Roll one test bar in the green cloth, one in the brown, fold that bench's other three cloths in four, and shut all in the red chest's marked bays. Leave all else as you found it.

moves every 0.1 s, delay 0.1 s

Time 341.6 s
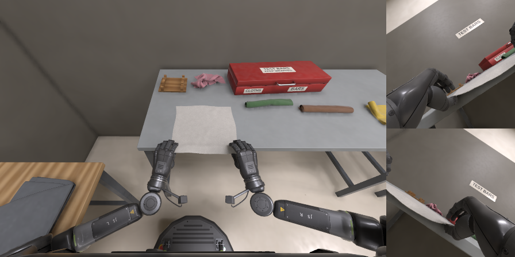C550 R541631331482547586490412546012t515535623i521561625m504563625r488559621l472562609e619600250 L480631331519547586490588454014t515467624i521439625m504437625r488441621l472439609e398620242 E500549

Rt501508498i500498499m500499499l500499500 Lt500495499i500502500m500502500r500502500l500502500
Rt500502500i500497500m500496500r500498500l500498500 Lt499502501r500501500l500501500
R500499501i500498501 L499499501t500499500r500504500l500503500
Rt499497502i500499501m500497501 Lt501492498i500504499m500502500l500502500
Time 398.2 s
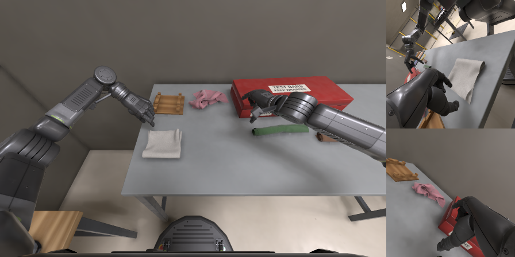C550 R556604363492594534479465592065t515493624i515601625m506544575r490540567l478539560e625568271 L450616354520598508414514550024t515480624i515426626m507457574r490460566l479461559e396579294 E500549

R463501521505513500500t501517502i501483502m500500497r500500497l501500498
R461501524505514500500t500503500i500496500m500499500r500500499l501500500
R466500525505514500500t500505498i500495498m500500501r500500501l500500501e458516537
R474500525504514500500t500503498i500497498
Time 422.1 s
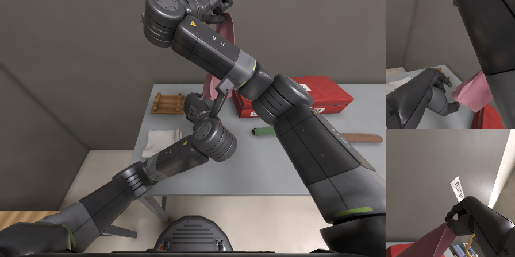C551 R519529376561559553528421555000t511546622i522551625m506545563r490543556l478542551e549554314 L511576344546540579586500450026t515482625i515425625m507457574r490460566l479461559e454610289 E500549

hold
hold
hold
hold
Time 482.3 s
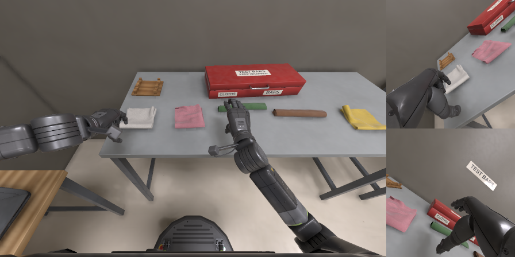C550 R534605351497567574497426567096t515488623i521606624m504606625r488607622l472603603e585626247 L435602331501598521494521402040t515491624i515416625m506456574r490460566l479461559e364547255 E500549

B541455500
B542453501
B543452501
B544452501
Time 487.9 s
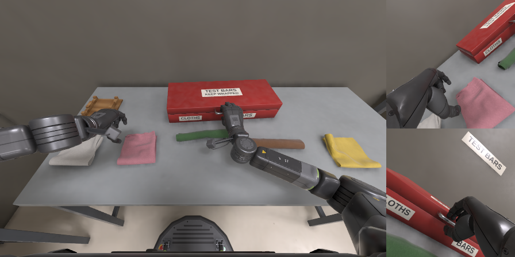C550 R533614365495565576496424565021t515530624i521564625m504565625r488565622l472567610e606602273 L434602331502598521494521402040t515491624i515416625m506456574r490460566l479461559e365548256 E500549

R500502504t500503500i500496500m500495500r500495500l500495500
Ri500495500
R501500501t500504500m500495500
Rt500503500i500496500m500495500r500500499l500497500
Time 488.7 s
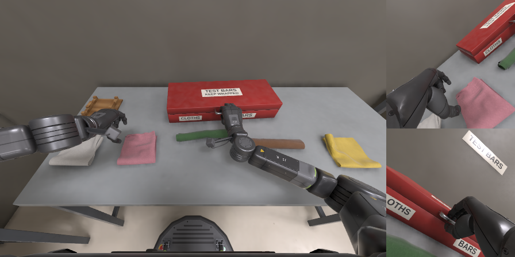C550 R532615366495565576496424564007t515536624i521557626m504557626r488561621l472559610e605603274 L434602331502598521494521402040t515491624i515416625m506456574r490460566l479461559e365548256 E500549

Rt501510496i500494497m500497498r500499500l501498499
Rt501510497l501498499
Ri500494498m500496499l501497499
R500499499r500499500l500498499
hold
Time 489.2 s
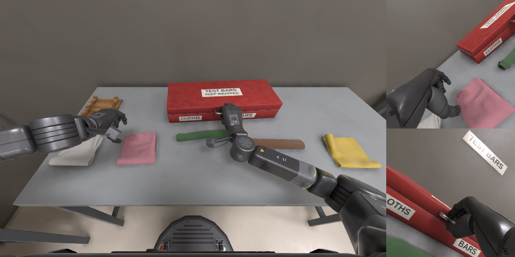C550 R532615367495565576495424564000t516541622i521556625m504556625r488560621l472556609e605603274 L434602331502598521494521402040t515491624i515416625m506456574r490460566l479461559e365548255 E500549

Rt501508497i499493498m500497499
Rm500497499r500499500
hold
Rm501496498
Rr500499500
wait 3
R500497499
R500493499m500497499r500498499l500499500
R500489500
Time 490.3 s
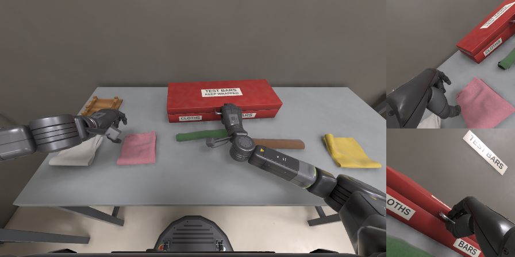C550 R532615367495565576496424565000t516540623i521554625m505554625r488559622l472556609e605603274 L434602331501598521494521402040t515491624i515416625m506456574r490460566l479461559e365548255 E500549

R500484501
R500479502501500500500t501510497
R500476503
R500477503
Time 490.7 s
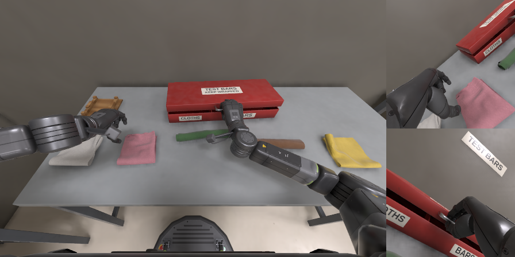C550 R532609368495565576496424565000t515540623i521553625m505553625r488558621l472556609e605601276 L434602331501598521494521402040t515491624i515416625m506456574r490460566l479461559e365548255 E500549

R500481503e502491508
R501488501
Rt501511496
hold
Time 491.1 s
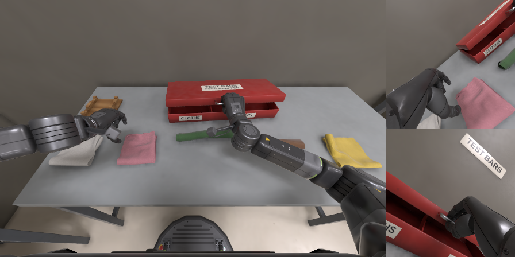C550 R532603369495565576495424564000t515540623i521553625m505553625r488558621l472556609e606598278 L434602331502598521494521402040t515491624i515416625m506456574r490460566l479461559e365548255 E500549

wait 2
R500490501
R500482504
R500476508499500500500
R500473511
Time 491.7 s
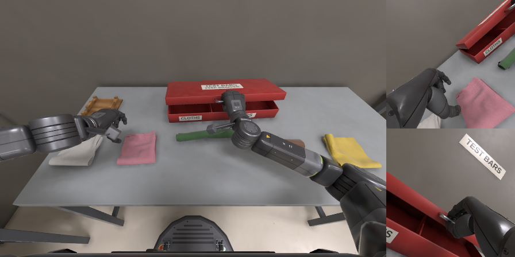C550 R532600370495565576495424564000t515540623i521553625m505553625r488558621l472556609e605597280 L434602331501598521494521402040t515491624i515416625m506456574r490460566l479461559e365548255 E500549

R500470514t501511496e497484516
R500470516499500500500e496483517
R499471518e494484517
R499472520499500501500e493484517
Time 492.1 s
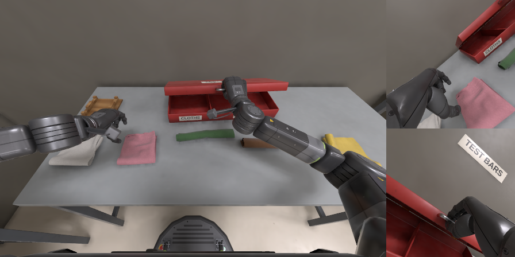C550 R532586378495566575495425566000t515540623i521553624m505552624r488557621l472556609e603589288 L434602331501598521494521402040t515491624i515416625m506456574r490460566l479461559e365548255 E500549

R499474521499500501500
R499474523499500500500i500497499m500499500
R499476525499500500500
R499478526
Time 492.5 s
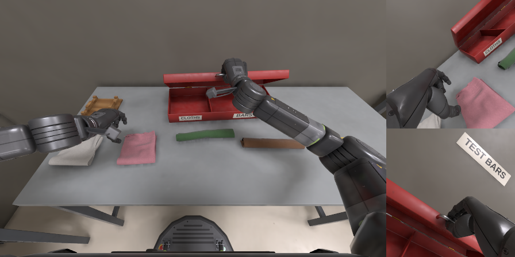C550 R531577386495567574495426567000t515541623i521552624m505552624r488557621l471556609e600584294 L434602331501598521494521402040t515491624i515416625m506456574r490460566l479461559e365548255 E500549

R499480527499500501500i500495498
R499482528e487483514
R499484529499500500500l501499500
R499485530
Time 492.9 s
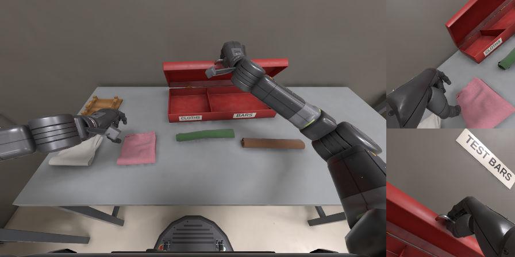C550 R530568398495568573495427568000t515541623i521552624m505551624r488557621l471556609e595577300 L434602331501598521494521402040t515491624i515416625m506456574r490460566l479461559e365548255 E500549

R499488530
R499489530499500501500t501509497
R499491531
R499492531
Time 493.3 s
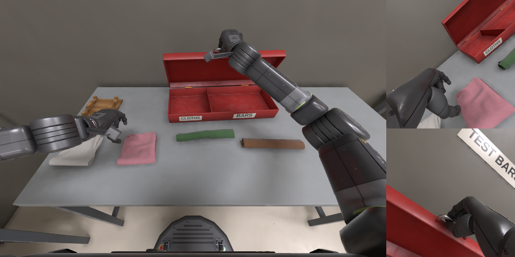C550 R529564412495570572495428569000t515542622i521552624m505551624r488557621l472557609e587571306 L434602331501598521494521402040t515491624i515416625m506456574r490460566l479461559e365548255 E500549

R499495529500500500500m500499499
R499496527499500500500
R500498523
R500498518l500499500
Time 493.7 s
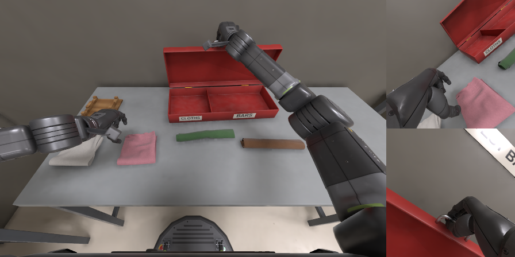C550 R528562425495571570495429571000t515543622i521552624m505551624r488557621l472556609e576565311 L434602330501598521494521402040t515491624i515416625m506456574r490460566l479461559e365548255 E500549

R500499509
hold
R502498498l500499500
hold
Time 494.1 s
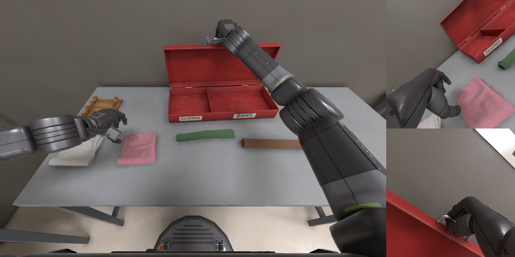C550 R528562430495571570495429571000t515543622i521552624m505551624r488557621l472555609e571563312 L435602330502598521494521402040t515491624i515416625m506456574r490460566l479461559e365548255 E500549

R501498500500501500500
R501499505498501500500l500498499
R500499510497500500500
R500500512497500500500
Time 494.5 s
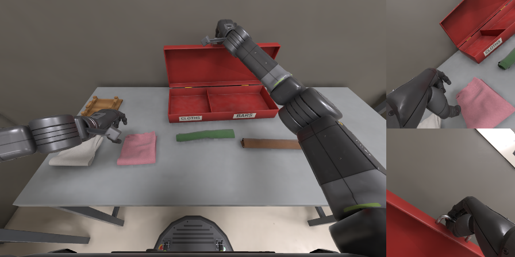C550 R528562431495572570495430571000t515543622i521552624m505551624r488557621l472555609e569562313 L434602330502598521494521402040t515491624i515416625m506456574r490460566l479461559e365548255 E500549

R500500511498500500500
R501500509
R501499506499500500500
R501499502
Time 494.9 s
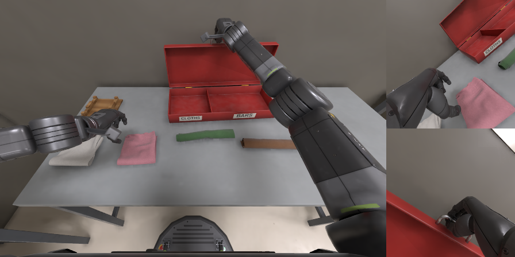C550 R528563437495574567495433574000t515543622i521552624m505551624r488557621l472554609e561557314 L434602330502598521494521402040t515491624i515416625m506456574r490460566l479461559e365548255 E500549

hold
hold
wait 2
R501498498
R501498497
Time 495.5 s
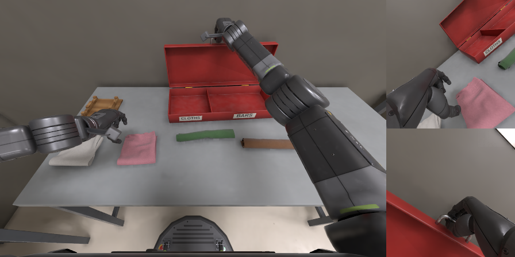C550 R527563438495574567495433574000t515543622i521552624m505551624r488557621l472554609e559555314 L435602330502598521494521402040t515491624i515416625m506456574r490460566l479461559e365548255 E500549

hold
hold
R501499503501500500500
R501500508502500500500
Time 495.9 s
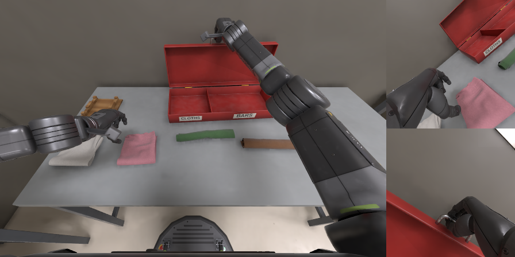C551 R527563437495574567495433574000t515543622i521552624m505551624r488557621l472554609e559556314 L435602330502598521494521402040t515491624i515416625m506456574r490460566l479461559e365548255 E500549

R499502508502500500500
R500502506502501500500
R502499502502501500500
R502498499
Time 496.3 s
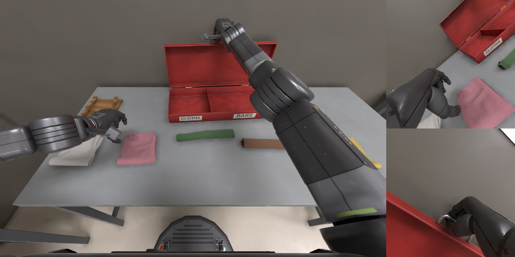C550 R527564441495572569495431572000t515543622i521552624m505551624r488557621l472554609e548551314 L435602330502598521494521402040t515491624i515416625m506456574r490460566l479461559e365548255 E500549

hold
R502499498
Rm500499500
R501498498t501504499i499498499m500501501r500501501l500502500
R501496498t500497501i500502500m499505501l500504500e495496499
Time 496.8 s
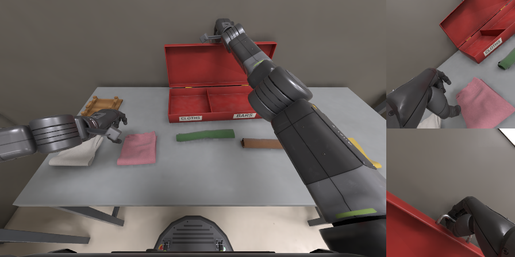C550 R527564441496572569495431572000t515543622i521552624m505551624r488557621l472554609e547550314 L435602330502598521494521402040t515491624i515416625m506456574r490460566l479461559e365548255 E500549

Rt500487502i500511501m500510501r500507501l500512501e493496499
R501496498t500487502i500511501m500511501l500509500
Rt500490501r500505500l500508500
Rl500503500
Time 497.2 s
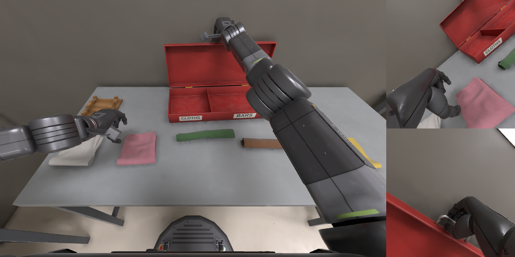C551 R527563441496572569495431572013t515534624i521561625m504561625r488563622l472564609e545549314 L435602330502598521494521402040t515491624i515416625m506456574r490460566l479461559e365548255 E500549

Rt500496500
hold
Rt500495501
hold
R501498498t500492501i500502500m500502500r500502500l500502500
R501494496e521506502
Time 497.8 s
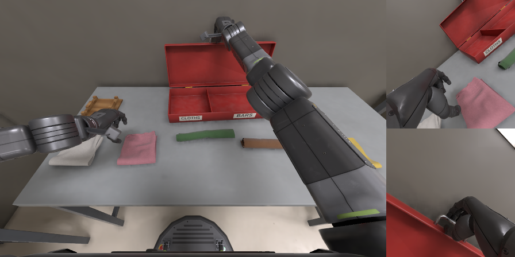C550 R527562441496572569495431572018t515531624i521564625m504564625r488565622l472567609e545549314 L435602330502598521494521402040t515491624i515416625m506456574r490460566l479461559e365548255 E500549

R502490493t499493501i500501500m500501500r500501500l500501500
R503490488t500497500i500502500m500503500r500503500l500503500
R502485483t500501500i500501500m500501500r500501500l500501500
R501489479t500499500i500504500m500504500r500504500l500504500
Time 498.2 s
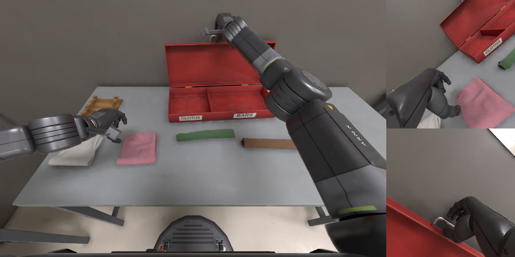C551 R528558438496572569495431572028t515524625i521567625m504567625r487568622l473570609e557551314 L435602330502598521494521402040t515491624i515416625m506456574r490460566l479461559e365547255 E500549

R499496476498499500500t500502500i500501500m500501500r500501500l500501500
R498503471497499500500t500496500i500505500m500505500r500505500l500505500
R497507466495499500500t500500499i500501500m500501500r500501500l500499500
R497512462494500500500t500495500i500505500m500505500r500505500l500505500
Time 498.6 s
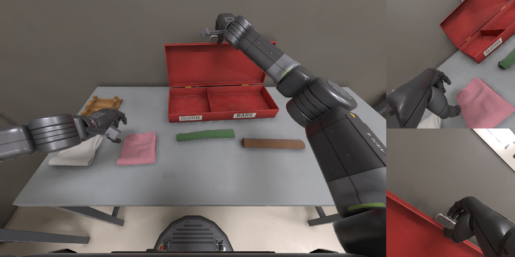C551 R527558427496574567495433574033t515523625i521571626m504571625r487571622l473573609e572556313 L434602330502598521494521402040t515491624i515416625m506456574r490460566l479461559e365548255 E500549

R496513459493500500500t500499500i500501500m500501500r500501500l500501500
R495515458492499500500t500494500i500505500m500505500r500505500l500506500e523506492
R494516458491499499500t500499500i500501500m500501500r500501500l500501500
R495517459490499499500t500495500i500505500m500505500r500505500l500505500
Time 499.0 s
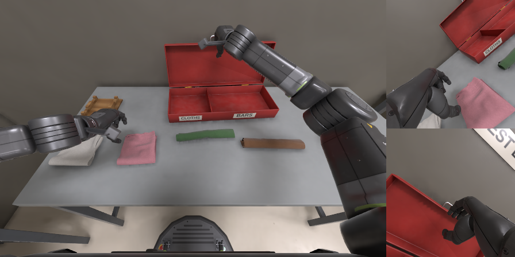C551 R525565409496581559495441580041t515519624i521575626m504574626r487575622l473577609e584561309 L434602330502598521494521402040t515491624i515416625m506456574r490460566l479461559e365548255 E500549

R495517461491500499500t501500500i500501500m500501500r500501500l500501500
R494517462491500500500t500495500i500505500m500505500r500505500l500505500
R493518463491499500500t500499500i500501500m500501500r500501500l500502500e509503495
R493520463490499499500t500494500i500505500m500505500r500505500l500505500
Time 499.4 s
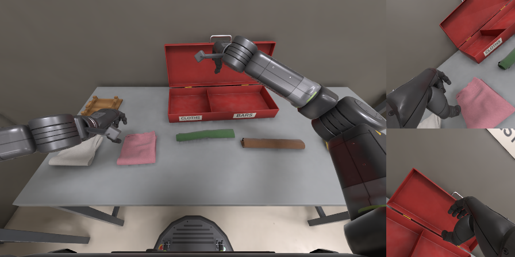C550 R522573392496587548494451587048t515516624i521578626m504578626r487579622l473581610e590564306 L434602331502598521494521402040t515491624i515416625m506456574r490460566l479461559e365548255 E500549

R493521462490499499500t500499500i500500499m500501500r500500499l500501500
R492522462490499499500t500495500i500505500m500505500r500504500l500504500
R492523462490500499500t500499500i499500500m500500499r500499500l500501500
R492525463490500499500t500495500i500505500m500505500r500505500l500504500
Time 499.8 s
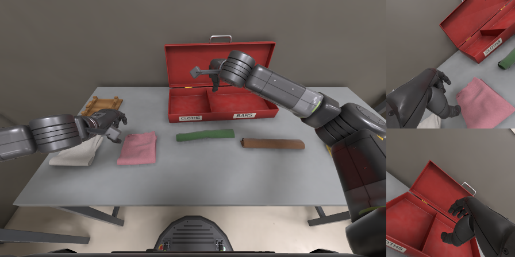C550 R519583375497593536492464593055t515512624i521582625m504582626r487582622l473585610e593567304 L434602331502598521494521402040t515491624i515416625m506456574r490460566l479461559e365548255 E500549

R492525465490499499500t500499500i501500500m499500500r500501500l500502500e499507499
R492525468490499500500t500495500i500505500m500505500r500506500l500504499e499506499
R493525471491499500500t500499500i500501500m500500499r500501500l500501500
R494526475492499499500t500495500i500505500m500505500r500505500l500503499
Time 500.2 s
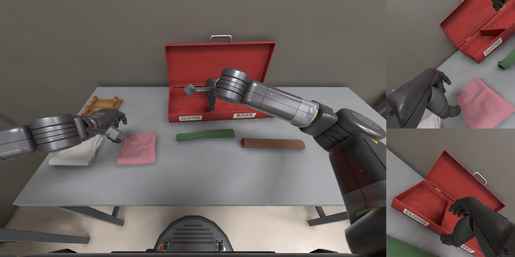C550 R515595360498597522492478597062t515509624i521585625m504585625r487586622l473589609e593570303 L434602331502598521494521402040t515491624i515416625m506456574r490460566l479461559e365548255 E500549

R496524480493500499500i500504500m500504500
R497525484494500499500
R497526487495499500500
R498527490496499500500
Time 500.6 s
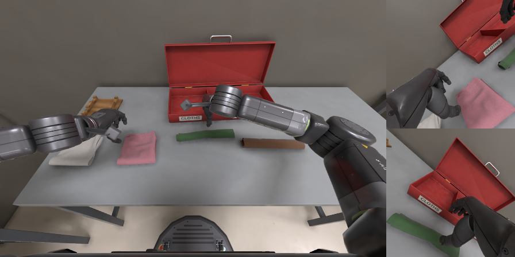C550 R513606352499599513491487599069t515505624i521589625m504589625r487589622l473589609e592576302 L434602331502598521494521402040t515491624i515416625m506456574r490460566l479461559e365548255 E500549

R499526492496500500500
R499523493497500500500e499508497
R500516495498500500500
R501508497499500500500
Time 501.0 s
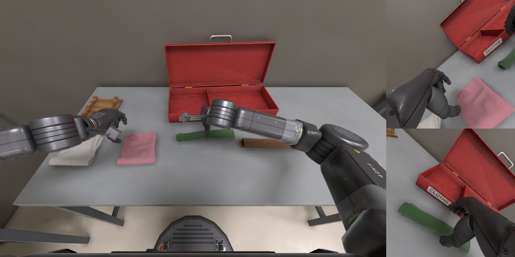C550 R512617349499600508490492599070t515505624i521589625m504589625r487589622l473589609e591581300 L434602331502598521494521402040t515491624i515416625m506456574r490460566l479461559e365548255 E500549

hold
R501500499
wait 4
R501500501
hold
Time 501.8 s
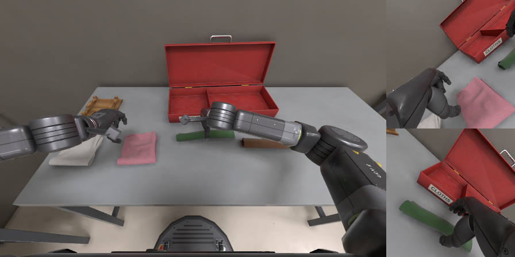C550 R512619348499600507490493599070t515505624i521589625m504589625r487589622l473589609e592582300 L434602331502598521494521402040t515491624i515416625m506456574r490460566l479461559e365548255 E500549

hold
R501500499i500499500m500499500
R500505499499500500500
R500512500t500501500r500499500l499501500
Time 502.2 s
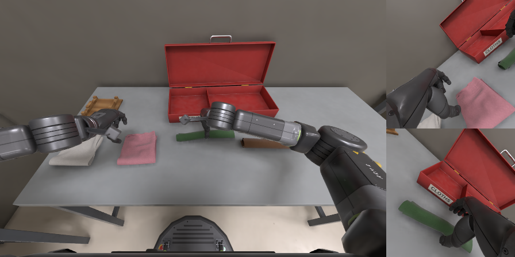C550 R512619349499600507490493599069t515505624i521589625m504589625r487589622l473589609e591582300 L434602331502598521494521402040t515491624i515416625m506456574r490460566l479461559e365548255 E500549

R500519500498500500500
R499523500497500500500
R499520500497500500500t500505500i500497500m500498500r500499500
R499515501t500501500i500499500m501500500
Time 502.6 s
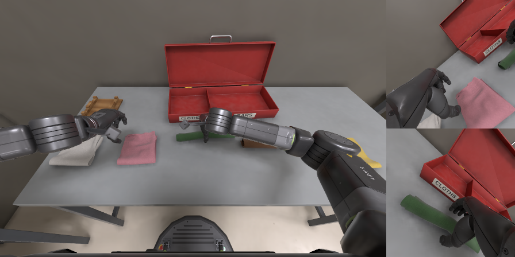C550 R511628349500600503490497600068t515506624i521588625m504588625r487589622l472590609e590586299 L434602331502598521494521402040t515491624i515416625m506456574r490460566l479461559e365548255 E500549

R500508500m500499500
R501502499500500500500
hold
Rt500505500i500495500m500495500r500495500l500496500
hold
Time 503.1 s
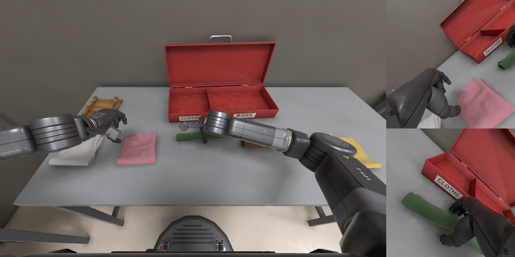C550 R511631349500600502490498600065t515508624i521587625m504587625r487588622l472590609e589587299 L434602331502598521494521402040t515491624i515416625m506456574r490460566l479461559e365548256 E500549

Ri500495500m500495500r500495500l500496500
Rt501508500m500499500l500498500
Rt501517499i500493500m500497500
Rt502525496i500489499m500494499l500499500
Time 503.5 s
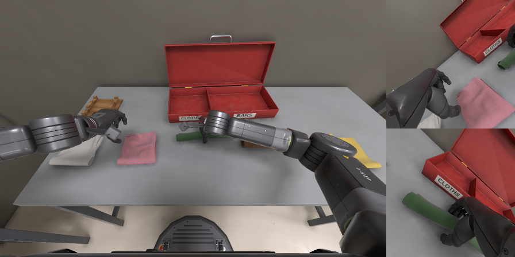C550 R511631349500600501490499600057t515510624i521581625m504582625r487582622l473585609e589587299 L434602331502598521494521402040t515491624i515416625m506456574r490460566l479461559e365548256 E500549

Ri500490499m500493499r500494500l500493500
Rt501517496i500489498m500491499r500489500l500489500
Rt499487503i500503501m500499501r500495500l500496500
Rt498481504i500505501
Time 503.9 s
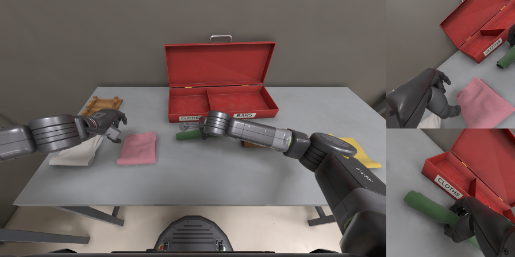C550 R511631349500600502490498600025t516533621i521572625m504574624r487576622l473577609e589587298 L434602331502598521494521402040t515491624i515416625m506456574r490460566l479461559e365548255 E500549

Rt499490503i500503501m500497501r500496500l500496500
Rt500503500i500497500m500499500r500494500l500493500
Rt501516497i500490499m500496499
Rt502526493i500486497m500495498r500496500l500497500
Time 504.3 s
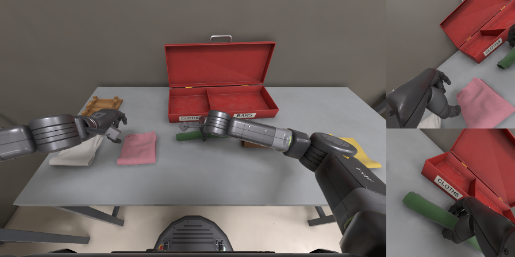C550 R511631349500600502490498600037t515522625i521574626m504572625r487572622l473573609e590587299 L434602331502598521494521402040t515491624i515416625m506456574r490460566l479461559e365548256 E500549

Rt502523493i499488497m500493498r500496500l500497500
Rt501515496i499491498m500496500r500495499l500497500
Rt502521493i499488497m500494499
Ri500487497r501495499l500498500
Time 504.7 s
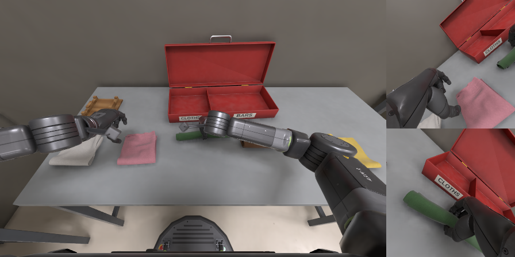C550 R511631349500600502490498599024t515530623i521568625m504569625r487570622l473569609e589587299 L434602331502598521494521402040t515491624i515416625m506456574r490460566l479461559e365548256 E500549

Rt502522492m500494498r501495498l500498500
Ri500487496l500498500
Rt502523492i500486496m500494498
Rr500497499
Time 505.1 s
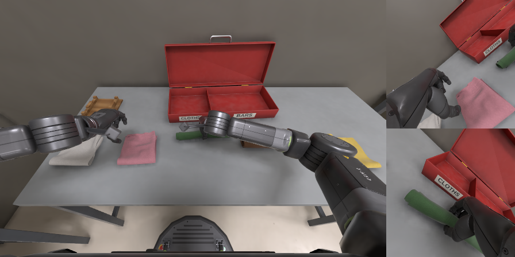C550 R511631349500600502490498599023t516531623i521568625m504569625r488568622l473566609e590587299 L434602331502598521494521402040t515491624i515416625m506456574r490460566l479461559e365548256 E500549

Rl500499500
Rm501494498
hold
hold
R501498500
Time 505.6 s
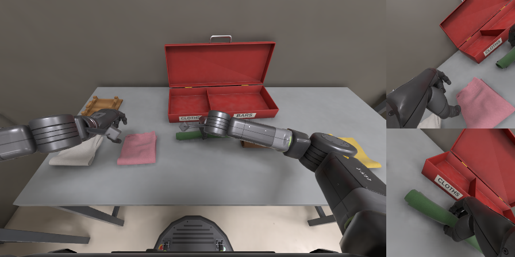C550 R511631349500600502490498600023t516530624i521568625m504568625r487568621l473566609e590587299 L434602331502598521494521402040t515491624i515416625m506456574r490460566l479461559e365548256 E500549

R501495500
R501490500
R501485500e501491504
R501482500m500493498l500499500
R501481499i499485496
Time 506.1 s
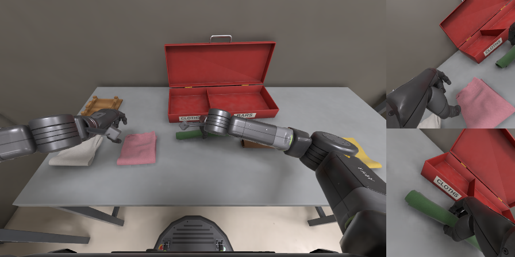C551 R511629349500600501490499600023t517531624i522568625m504568625r487568621l473566609e590586299 L434602330502598521494521402040t515491624i515416625m506456574r490460566l479461559e365548255 E500549

R500484499
R500489499t501524492r500498500
R501493499
Rl500498500
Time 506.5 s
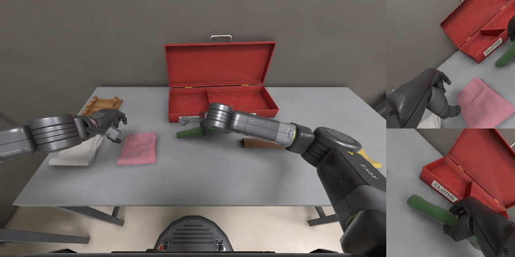C550 R511624349500600502490498600022t517531624i521569626m504567625r487566621l473566610e590583300 L434602331502598521494521402040t515491624i515416625m506456574r490460566l479461559e365548255 E500549

Rt501524491i499483495m500494498r500498500
Rm500493498
hold
Rr500498499
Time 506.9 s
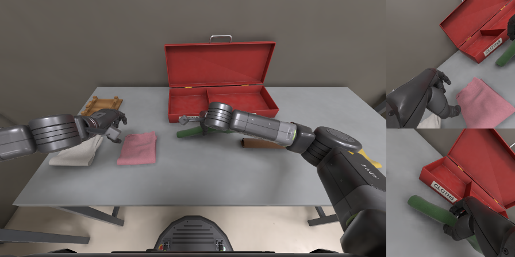C550 R511623349500600502490498600022t517531624i521569626m504567625r487565621l473565610e590583300 L434602331502598521494521402040t515491624i515416625m506456574r490460566l479461559e365548255 E500549

Rr500497499
hold
Rr501498500l500498500
hold
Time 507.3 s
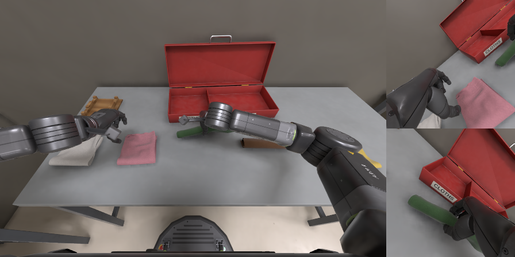C550 R511623349500600502490498600021t517532624i520569626m504566625r487564621l473565610e590583300 L434602331502598521494521402040t515491624i515416625m506456574r490460566l479461559e365548255 E500549

hold
Rr500498499
hold
hold
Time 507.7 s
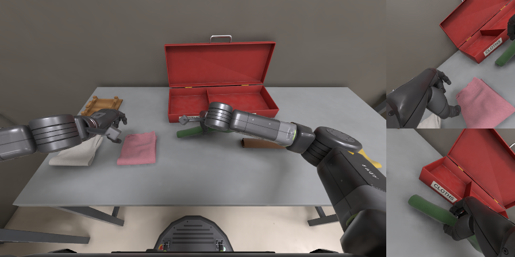C550 R511623349500600502490498600021t517532624i520569626m504566625r488563621l473564610e590583300 L434602331502598521494521402040t515491624i515416625m506456574r490460566l479461559e365548255 E500549

hold
hold
hold
hold
hold
